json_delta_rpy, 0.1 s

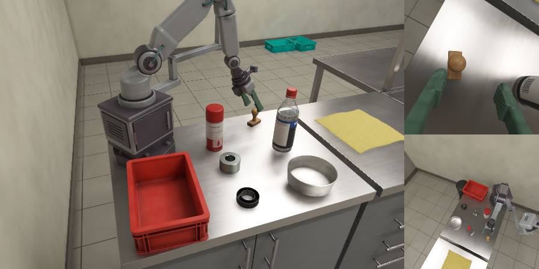R 232 388 934, 26 38 -88, 93 -36 12, 65. Camera 729 -548 1488, -53 64 -56, 78 63 -1

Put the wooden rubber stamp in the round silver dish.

{"arm": {"position": {"x": -3.3, "y": 7.7, "z": -0.8}, "rotation": {"roll": 0.2, "pitch": -0.3, "yaw": 3.1}}}
